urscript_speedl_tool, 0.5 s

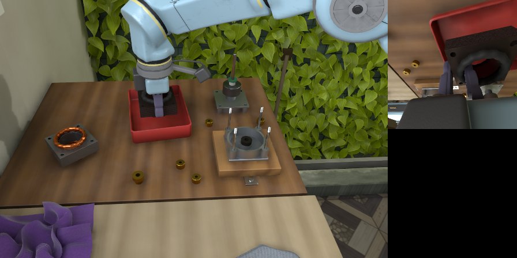R -71 393 546, 1 100 -1, -20 2 98, 16. Camera 463, 0 63 77, 100 -1 0

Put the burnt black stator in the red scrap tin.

speedl(in_tool([0.000, 0.000, 0.053, -0.01, -0.05, 0.01]), a=5)
rq_move(255)
